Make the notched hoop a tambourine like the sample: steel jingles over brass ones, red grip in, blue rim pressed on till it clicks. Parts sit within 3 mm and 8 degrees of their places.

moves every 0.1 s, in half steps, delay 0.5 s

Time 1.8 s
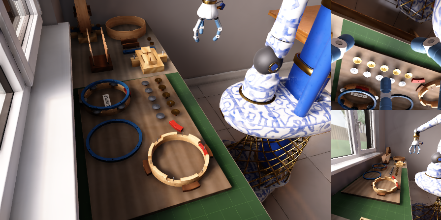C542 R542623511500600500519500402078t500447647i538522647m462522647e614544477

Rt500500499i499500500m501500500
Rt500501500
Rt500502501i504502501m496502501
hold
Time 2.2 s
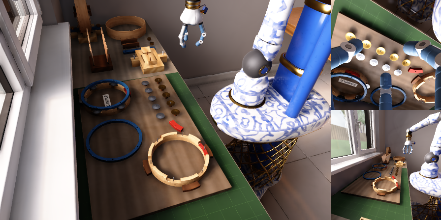C542 R525623498501600500531500405057t500459647i530517647m470517647e601544472

hold
R496512485500516500500
R491524469500536500500
R488532459500548500500
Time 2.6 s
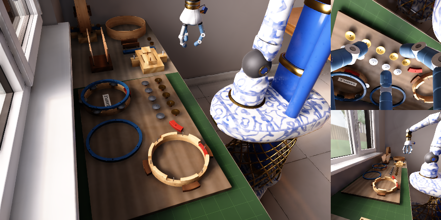C542 R526623498500600500531500405049t500464646i526516646m473516646e601544472

R489534455500552500500
R489536453500554500500
R487538450500554500500
R487538450498556502500
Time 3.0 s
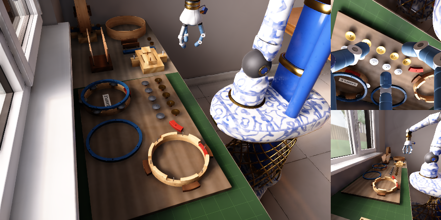C542 R525624497500600500526500404050t500467647i528516647m472516647e601544472

R487536452498556502500
R487536452498556500500
R487536452500554500500
R487538452500556502500
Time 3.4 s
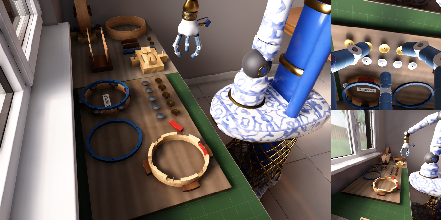C542 R523631487501600501489501401050t500467647i528516647m472516647e598543470

R487538452498556502500
R489540453498556500500
R489542455500554500500
R489542457500554502500
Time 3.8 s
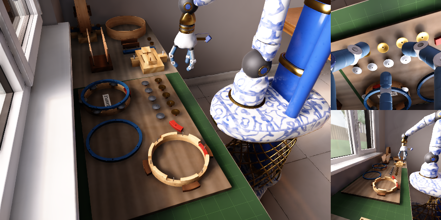C542 R520639477500600500450500414050t500467647i529516647m472516647e593543467

R488544461498556502500
R490548463498556500500
R490550463500554500500
R491550467500554502500
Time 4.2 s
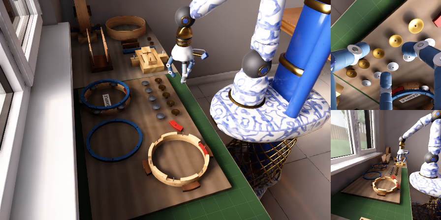C542 R517648467501600500419501442050t500467647i529516647m472516647e586543464

R493550471498552502500
R495550475498534500500
R494544479500514500500
R497526488
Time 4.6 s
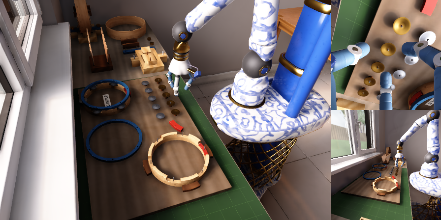C542 R515658458501600500402501479050t500467647i529516647m472516647e577544460

hold
hold
hold
R500518500t500502500i499499500m501499500
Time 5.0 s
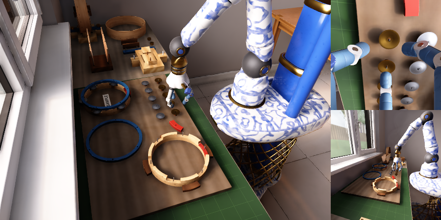C542 R513669451501600500401501514050t500467647i529516647m472516647e567546455

R498534500t500503499i495498499m505497499
R498538500t500501500i499500500m501500500
R500532500
R500520500
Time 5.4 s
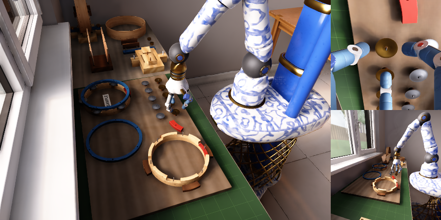C542 R513672450500600500401500515050t500467647i529516647m472516647e565547453

Ri501500500
hold
hold
Rt500505500i496498500m504497500
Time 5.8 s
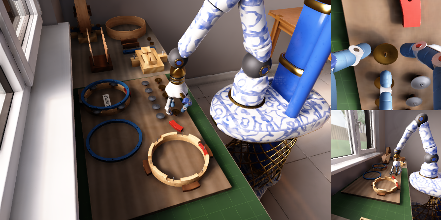C542 R512678450501600500401500515045t500469646i526515646m474515646e560549452

hold
Rt500505500i496498500m504497500
Rt500505500i496498500m504498500
Rt500505500i496498500m504498500
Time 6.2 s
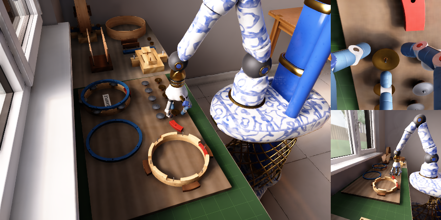C542 R512681450500600500401500515047t500468646i527516646m473516647e557550451

Rt500505500i496498500m504498500
Rt500501499i498499499m502499499
Rt500503499i496497498m505497498
R500490500
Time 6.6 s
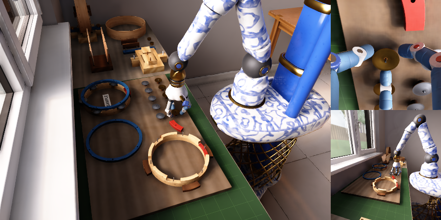C542 R512681450500600500401500515037t500474646i523514646m477513647e558550451

R500472500t500503499
R503452490500498500500m504498499
R509436473500492500500
R516436445500488500500
R523454418500486500500
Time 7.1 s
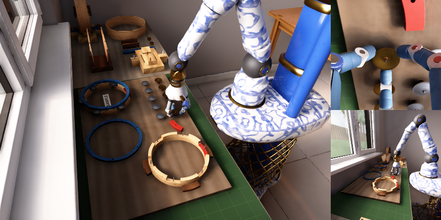C542 R512681450500600500401500515033t500476647i522513647m479512647e558550451

R527474398500484500500
R530488391500484498500
R530496391498484498500
R530500391498484500500
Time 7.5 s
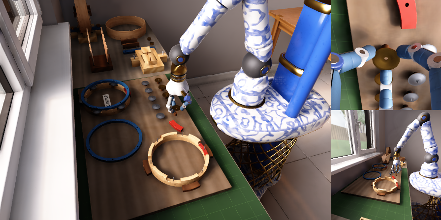C542 R513671447500600500401500512033t500476647i521512646m479512647e566547453

R532500389498484500500
R530500389498484500500m503497498
R530500391498482500500
R530500391498482500500
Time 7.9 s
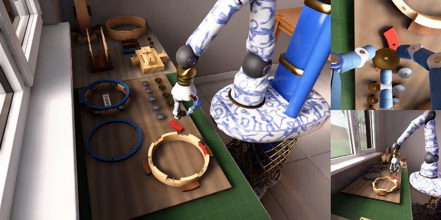C542 R519664427500600501400500501032t500476647i521512646m479512647e572545451

R530502393498484498500
R527502398498486498500
R523500412498488500500
R519500432498490500500
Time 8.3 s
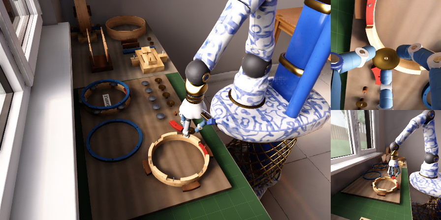C542 R525664403500600501401500489032t500476647i521512646m479512647e571547443

R513500457498494500500
R504500482
hold
hold
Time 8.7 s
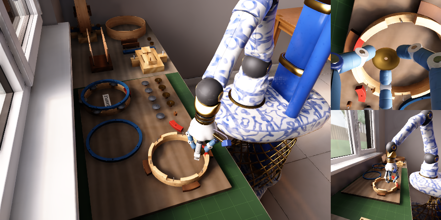C542 R531664380500600501403501477032t500476647i521512646m479512646e568552432

hold
hold
R500514502
R502528504
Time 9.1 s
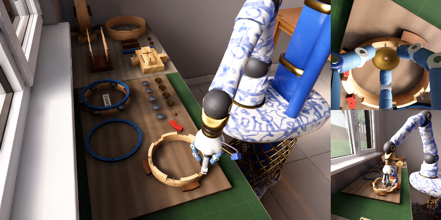C542 R534665370500600501404500473032t500476647i521512646m479512646e567554426

R500532504
R500526502
R500520502
R500514502
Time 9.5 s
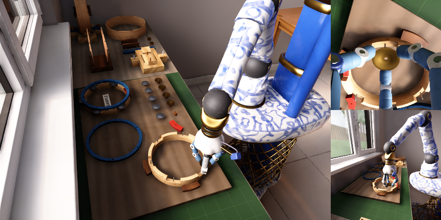C542 R534665370500600500404500473032t500476647i521512646m479512646e567554426

hold
R500502500
R500500500
hold
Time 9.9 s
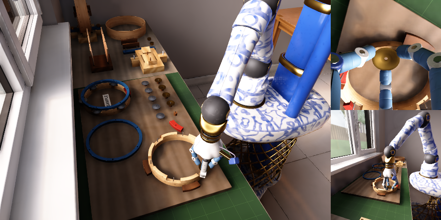C542 R534671370500600501404500473032t500476647i521512646m479512646e566556424

hold
R500502502
R498504502
R498504502
R498504502
R500506502
R500510500
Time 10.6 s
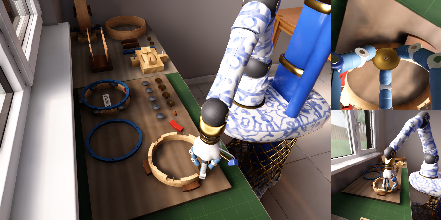C542 R534673371500600500404500473032t500476647i521512646m479512646e565557423

R500516500
R500520500
R502516500
R502512500
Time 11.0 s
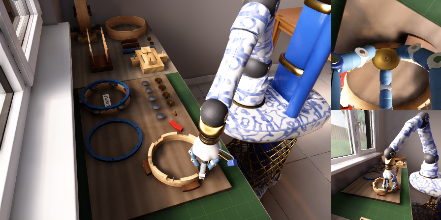C542 R533674371500600500404500473032t500476647i521512646m479512646e565557423

R500506500
hold
hold
hold
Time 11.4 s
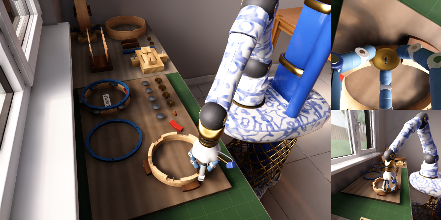C542 R533677371500600500404500473032t500476647i521512646m479512646e564558422

Rt500502499i499499499m501499499
R500498500t500501500i499500500m501500500
R500496500t500499500i501500500m499500500
R500492500t500498500i502501500m499501500
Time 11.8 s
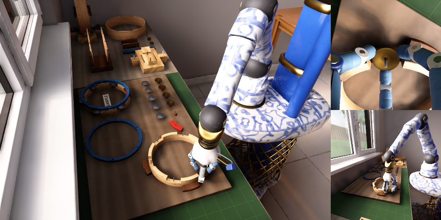C542 R533678371500600500404500473032t500476647i521512646m479512646e563559421

R500476500t500497500i502501500m498501500
R499458506t500497500i503502500m497502500
R493450529500498500500t500495500i504502500m496503500
R484454559
R475472584
R471490598m499501500
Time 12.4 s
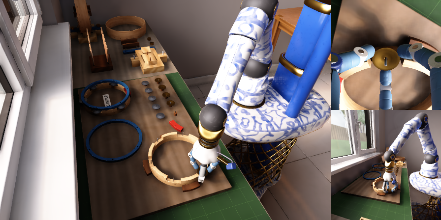C542 R533677371500600500404500473036t500474647i523513646m478513646e564559421

R469500605500498500500
R469500605
R471500605502498500500
R469500605
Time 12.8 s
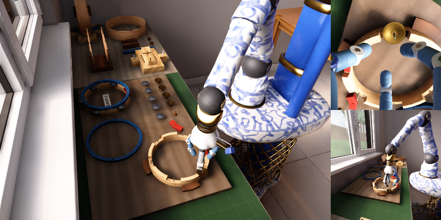C542 R531667379500600500404500472045t500469647i527515646m474515646e566553429

R469500605
R468500607502498500500
R471498605
R471500605
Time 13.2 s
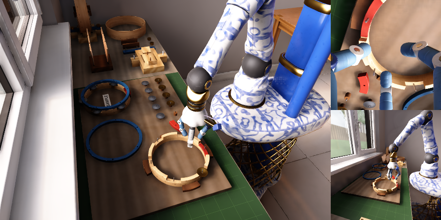C542 R525667402500600499404500471046t500469647i527515646m473516646e568549441

R469500605
R469502605502498500500
R469508605
R471520602502498500500
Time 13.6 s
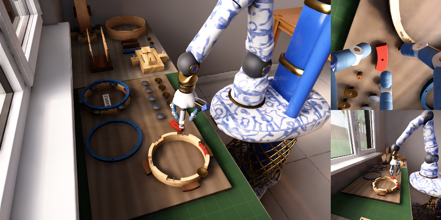C542 R518667425500600499405500469046t500469647i527515646m473516646e569546450

R475540584
R481554562
R490552533
R497542514
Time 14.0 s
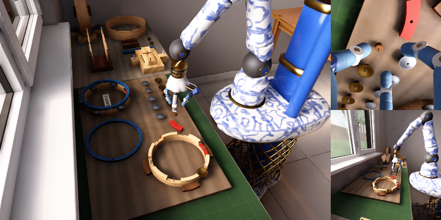C542 R512667448500600499405500468046t500469647i527515646m473516646e568546456

R500522502
hold
R500500498
hold
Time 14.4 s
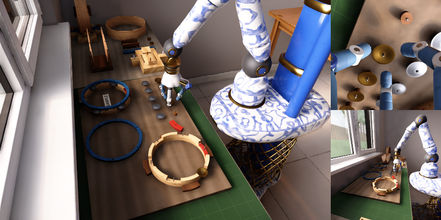C542 R508676464501600499405500468046t500469647i527515646m473516646e559549459

Rt500503500i498499500m502499500
Rt500505500i496498500m504497500
Rt500505500
Rt500505500i496498500m504498500
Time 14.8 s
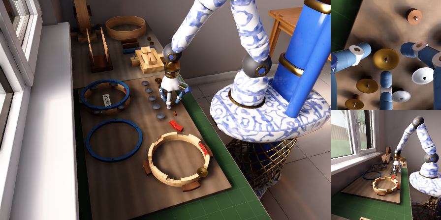C542 R507681465500600500405500468046t500469647i527515646m473516646e554551459

Rt500505500i496498500m504498500
Rt500505500i496498500m504498500
Rt500500499i496498500m500499500
Rt500503499i497498499m503498499
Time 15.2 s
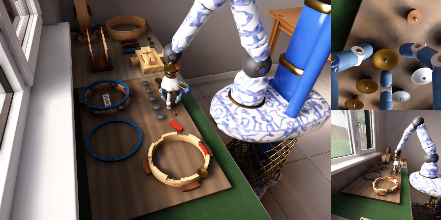C542 R507681465500600500405500468040t500472647i525514646m475514646e554551459

R500496500t500505498i496498498m505497498
R500484500i497498498
R498466498
R497446488
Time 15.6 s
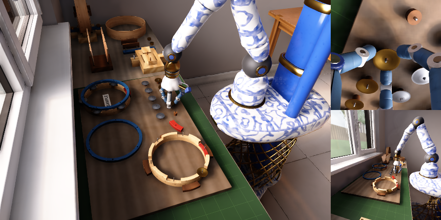C542 R507681465500600500405500468033t500476647i521513647m478513647e554551459

R495436473
R488444442
R481460415
R479478399
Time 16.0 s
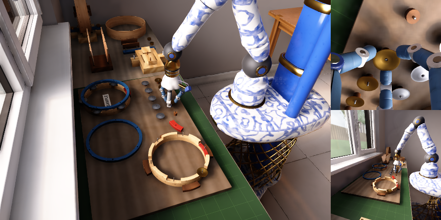C542 R507678465500600500405500468032t500477647i521512646m478513647e555551459

R479490395
R479496395
R477498397e479516455
R479500397
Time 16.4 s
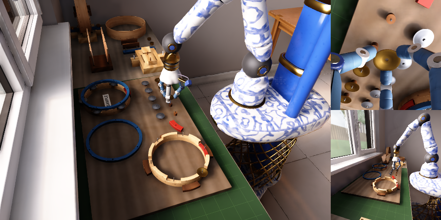C542 R505666456500600500405500468032t500477647i521512646m478513647e564547458

R479500395
R479500395
R479500397
R479500397
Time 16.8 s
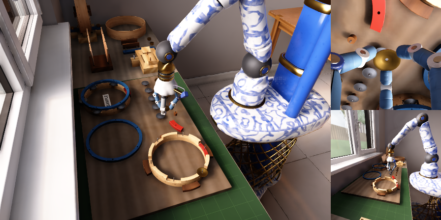C542 R501664433500600501405501468032t500477647i521512646m479513647e561549451

R479500397
R480500401
R481500412
R485500430
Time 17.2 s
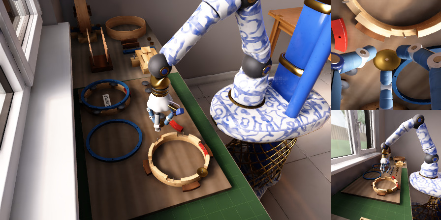C542 R496664411500600501405501468032t500477647i521512646m479513647e556553441

R489500451
R495500473
hold
hold
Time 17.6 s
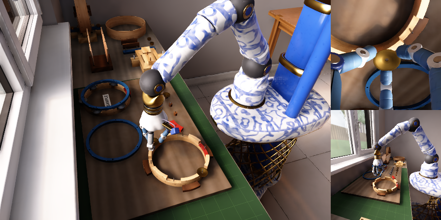C542 R491664389500600501405501468032t500477647i521512646m479513647e550561430

hold
hold
R504516496
R507532495
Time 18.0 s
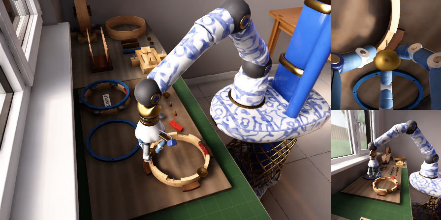C542 R489664380500600501405500468032t500477647i521512646m479513647e548566424

R505536494
R502530498
R500522502
R498514502
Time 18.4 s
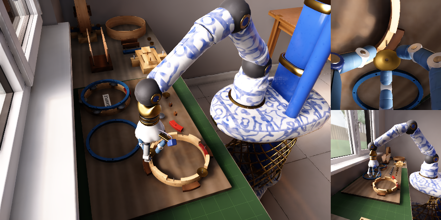C542 R489664380500600500405500468032t500477647i521512646m479513647e548566424

R500508502t500503499i496499499m505497498
R500502500
hold
hold
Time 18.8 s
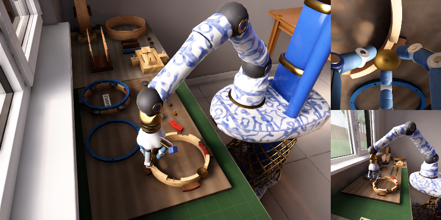C542 R490672379500600500405500468032t500477647i521512646m479513647e546568422

R498502502
R496504504
R496504504
R498504502
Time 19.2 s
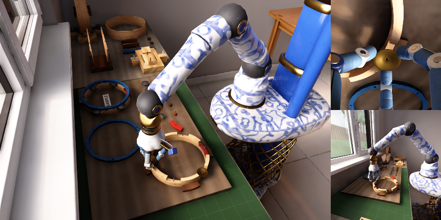C542 R490673379500600500405500468032t500477647i521513646m479513647e546569422

R500506500
R500510500t500503499i497497499m503498499
R500516500
R500518500t500500501i501499501m499501502
R500516500t500502501i498499501m501499502
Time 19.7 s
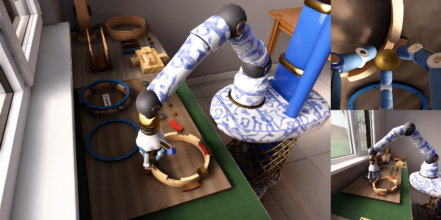C542 R489674380500600500405500468032t500477647i521513646m479513647e545569422

R500512500t500503501m502499501
Rt500504500i496498500m504498500
Rt500505500i501500500m500499500
Rt500505500i501500500m499500500
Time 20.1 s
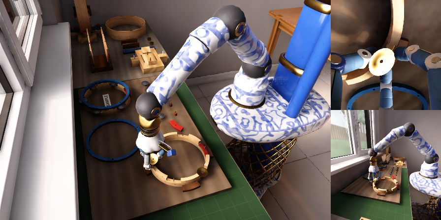C542 R489676380500600500405500468023t500481645i518510645m483510645e544570421

Rt500504500
hold
Rt500501499i498498499m503498499
Rt500500499i499499500m501499500
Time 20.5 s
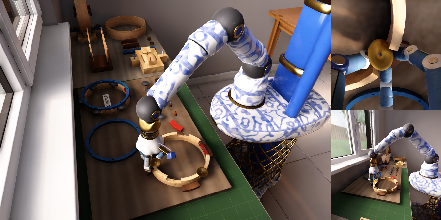C542 R489679380500600500405500468020t500483646i516510647m484510647e544571420

Rt500499500i501500500m499500500
Rt500498500i502501500m498501500
Rt500498500i503501500m497501500
Rt500497500i503502500m497501500
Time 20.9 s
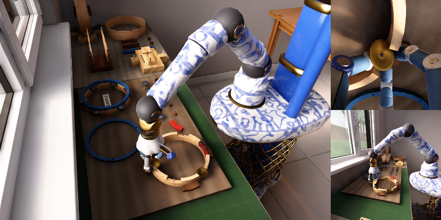C542 R489679380500600500405500468019t500487647i517510647m483511647e544571420

Rt500494500i505503500m495502500
Rt500487500i509505500m492505500
Rt500483500i512507500m488507500
Rt500486500i510505500
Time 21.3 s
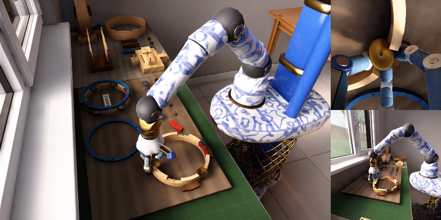C542 R489679380500600500405500468020t500486647i517511646m483511647e544571420

Rt500492500i505503500m495502500
Ri501500500
hold
R500496500
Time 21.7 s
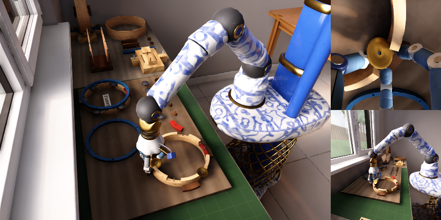C542 R489679380500600500405500468033t500479646i523514646m478513647e544571420

R500492500
R500482500
R500472500
R500460500
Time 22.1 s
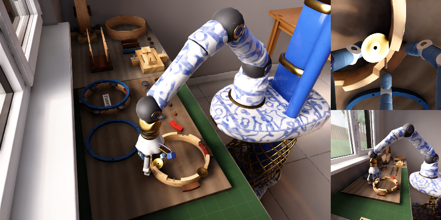C542 R489679380500600500405500468055t500465647i532518647m469518647e544571420

R500454500
R500460500
R500468502
R500482502
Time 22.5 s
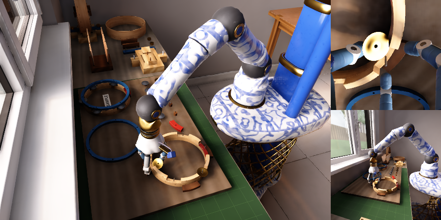C542 R489677380500600500405500468055t500465647i531518647m469518647e544570421

hold
hold
hold
hold
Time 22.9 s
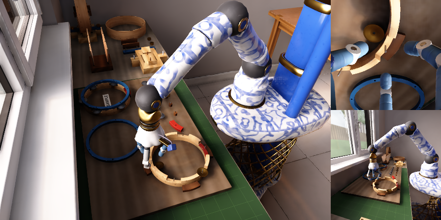C542 R489668379500600500405500468055t500465647i531518647m469518647e547567423

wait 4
R491500489500492500500t500495500i503502500m496502500
R482500478500482500500t500490500i508505500m491505500
R475500471500476500500t500485500i513507500m487508500
R473500469500472500500t500483500i515509500m485509500
R477500471500476500500t500483500i516509500m484509500
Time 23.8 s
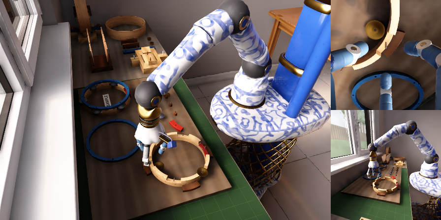C542 R489666380500600500405500468055t500465647i531518647m469518647e547566423

R482500480500482500500t500483500i516509500m485509500
R491500489
Rm494503499
hold
